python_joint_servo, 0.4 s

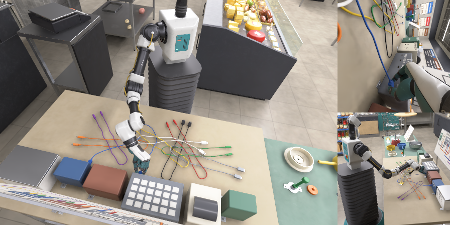R joints 31 26 77 47 -55 -86, 649 -406 52, 61 -35 -71, 50 86 0, 3, tips 16 36 124, 15 63 127, 7 45 63, -10 43 55, -22 42 51. Torso joints 328. Base. Camera 1012 -443 910, -60 26 -75, 32 94 7
arm.servo_j([0.538, 0.462, 1.340, 0.823, -0.955, -1.501])
arm.gripper.move(0.003)
arm.move_thumb(0.016, 0.036, 0.124)
arm.move_index(0.015, 0.063, 0.127)
arm.move_middle(0.007, 0.045, 0.063)
arm.move_ring(-0.010, 0.043, 0.055)
arm.move_little(-0.022, 0.042, 0.051)
torso.move(0.328)
base.move(0.000, 0.000, 0.000)

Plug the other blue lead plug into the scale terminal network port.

arm.servo_j([0.406, 0.506, 1.609, 0.775, -1.022, -1.323])
arm.gripper.move(0.018)
arm.move_thumb(0.015, 0.025, 0.124)
arm.move_index(0.015, 0.071, 0.126)
arm.move_middle(0.007, 0.044, 0.067)
arm.move_ring(-0.010, 0.041, 0.059)
arm.move_little(-0.021, 0.039, 0.056)
